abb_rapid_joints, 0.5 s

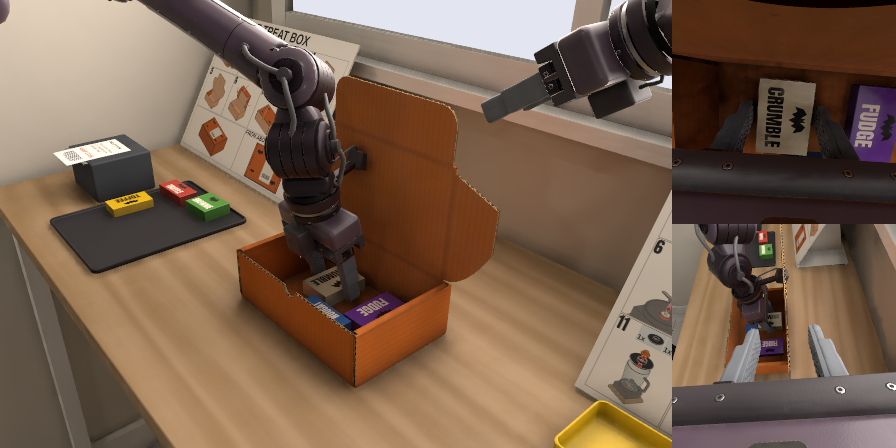R joints 82 62 -96 84 -51 48 31, 523 -213 306, -1 82 -58, 100 2 1, 46. L joints 58 9 -101 68 -54 -36 143, 471 -6 21, 25 1 -97, 2 -100 0, 59. Torso joints 903. Base. Camera 38 -542 471, 56 69 -47, 78 -63 0
T_ROB_R: MoveAbsJ [82.5,62.3,-96.0,83.9,-51.1,47.7,31.4], vmax, fine, tool0;
T_ROB_R: g_MoveTo 46.4;
T_ROB_L: MoveAbsJ [57.8,8.7,-100.8,68.0,-53.6,-35.5,142.8], vmax, fine, tool0;
T_ROB_L: g_MoveTo 58.8;
Set_torso [902.9];
Set_base [0.0,0.0,0.0];

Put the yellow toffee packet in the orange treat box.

T_ROB_R: MoveAbsJ [82.4,62.3,-96.0,84.1,-51.0,47.6,31.5], vmax, fine, tool0;
T_ROB_L: MoveAbsJ [60.6,12.2,-96.6,77.1,-62.2,-37.8,148.8], vmax, fine, tool0;
T_ROB_L: g_MoveTo 59.0;
Set_torso [903.9];
Set_base [0.0,0.1,0.0];
